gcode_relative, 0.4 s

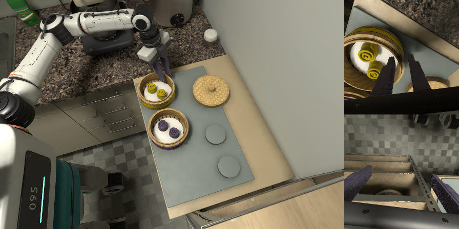R 358 -256 199, 0 0 -100, 0 100 0, 128. L 496 420 69, 17 -17 -97, 71 71 0, 28. Camera 459 -70 754, 4 41 -91, 98 -18 -3

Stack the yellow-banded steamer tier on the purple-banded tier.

T2 G91 G1 X0.6 Y-1.5 Z-4.6 A0.0 B0.0 C0.0 S0.4
